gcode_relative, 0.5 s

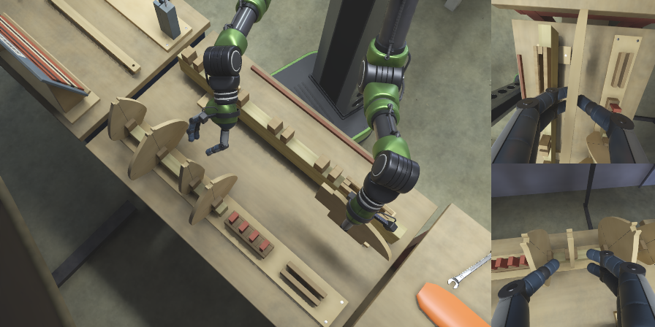R 627 192 246, 64 8 -76, 21 -98 6, 40, tips 0 -29 145, 12 28 147, -12 28 147. L 413 572 268, -7 -3 -100, 96 25 -8, 6, tips 0 12 144, 12 -11 146, -12 -11 146. Base. Camera 783 665 1424, -18 -29 -94, -84 54 -1

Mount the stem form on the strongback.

T1 G91 G1 X0.0 Y0.0 Z0.0 A0.0 B0.0 C0.0 S39.9
T2 G91 G1 X-72.6 Y-28.0 Z10.9 A0.7 B0.1 C0.6 S0.0
